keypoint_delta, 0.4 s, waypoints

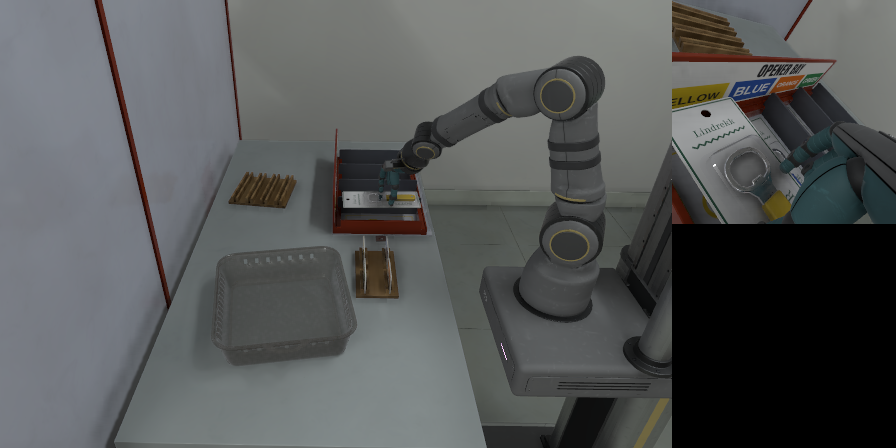R 126 643 1095, -15 99 -5, -30 0 95, 35, tips 13 7 105, 13 71 106, 5 38 52. Base. Camera 731, 0 55 83, 100 0 0

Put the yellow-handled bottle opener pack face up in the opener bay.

R498518500500501516511501488t501514499i501487499m500500501 B500500500
